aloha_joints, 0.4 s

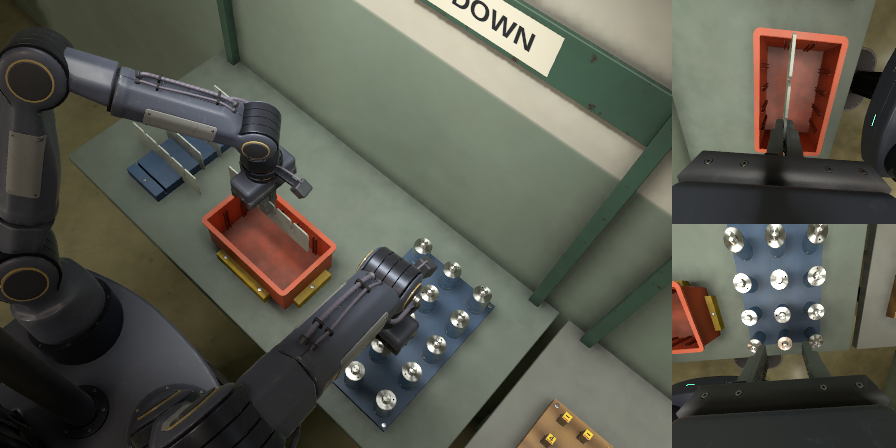R joints 9 5 6 108 -22 67 6, 378 -294 181, 0 0 -100, 0 -100 0, 50. L joints -20 34 17 93 -28 68 -42, 435 20 156, 0 0 -100, -100 0 0, 2. Torso joints 510. Base. Camera 79 -458 1138, 37 32 -87, 69 -72 3
[-0.342, 0.602, 0.290, 1.623, -0.488, 1.195, -0.733, 0.02, 0.155, 0.088, 0.099, 1.891, -0.389, 1.168, 0.097, 0.46, 0.510, 0.000, 0.000, 0.000]

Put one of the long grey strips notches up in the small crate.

[-0.359, 0.649, 0.283, 1.612, -0.501, 1.160, -0.707, 0.00, 0.156, 0.087, 0.099, 1.891, -0.388, 1.168, 0.096, 0.46, 0.510, 0.000, 0.000, 0.000]
